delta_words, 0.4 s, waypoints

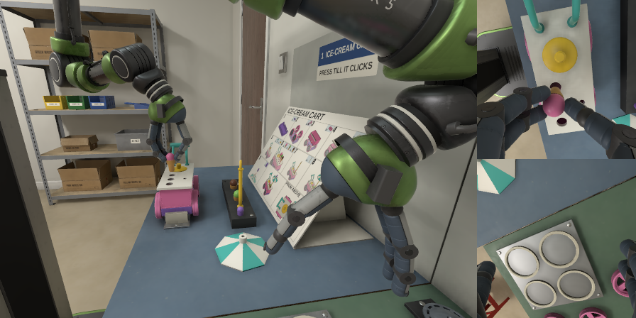R 117 194 222, -17 98 2, 97 17 -17, 126, tips 0 -75 146, 12 74 147, -12 74 147. L -174 158 553, 0 100 0, 100 0 -10, 14, tips 0 16 145, 12 -15 147, -12 -16 146. Base. Camera 313, 0 29 96, 100 -1 0

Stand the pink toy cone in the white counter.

R right 0 tipaway 0 L right 1 down 15 tipleft 2 close 14t500489496i500509497m500509497 B500500500
